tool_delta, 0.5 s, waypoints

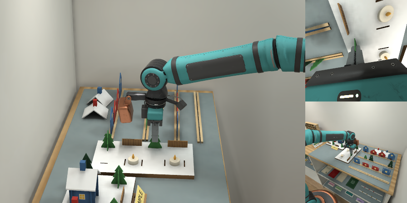R 23 830 1444, 0 100 0, -4 0 -100, 3. Base. Camera 893, 1 44 90, 100 -2 0

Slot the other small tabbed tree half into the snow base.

R500500502500500500511 B500500500
